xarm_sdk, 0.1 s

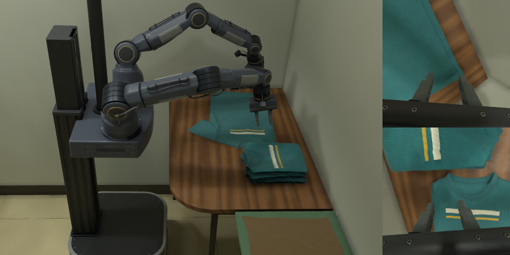R 652 -27 118, 19 0 -98, -98 1 -19, 43. L 668 353 117, 16 25 -96, 57 76 30, 45. Base. Camera 267 -1585 1163, 4 82 -57, 100 -3 3
right.set_servo_cartesian([652.5, -27.0, 118.2, -169.3, 0.4, -90.7])
right.set_gripper_position(328)
left.set_servo_cartesian([668.0, 353.2, 116.8, 162.8, -1.0, 143.5])
left.set_gripper_position(345)
base.move(0.0, 0.0, 0.0)

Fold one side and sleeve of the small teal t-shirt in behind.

right.set_servo_cartesian([643.4, -26.2, 121.8, -169.8, 0.4, -91.0])
left.set_servo_cartesian([658.2, 349.5, 121.0, 164.3, 1.5, 152.0])
